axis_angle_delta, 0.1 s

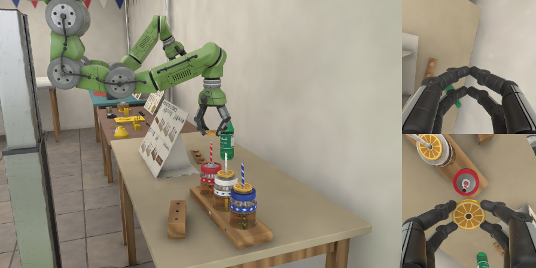R 511 -303 249, 0 0 -100, -78 63 0, 35, tips 19 -26 146, 18 25 146, -18 25 146, -18 -26 146. L 599 309 418, 51 13 -85, 82 21 53, 0, tips 18 7 146, 18 -6 146, -18 -9 146, -18 4 146. Base. Camera 93 -1397 543, 31 92 -25, 94 -33 -1

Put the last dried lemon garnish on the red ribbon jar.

right position: 0.3 0.0 -0.2; rotation: 0.24 0.95 0.20 0.1; gripper: 2.0; thumb: 0.0 1.3 -0.4; index: 0.0 -1.8 -0.6; middle: 0.0 -1.8 -0.6; ring: 0.0 2.0 -0.6
left position: 0.4 -0.1 -0.2; rotation: 0.16 0.97 -0.15 0.1; thumb: 0.0 -0.2 -0.1; index: 0.0 0.3 -0.2; middle: 0.0 0.3 -0.1; ring: 0.0 -0.3 -0.2
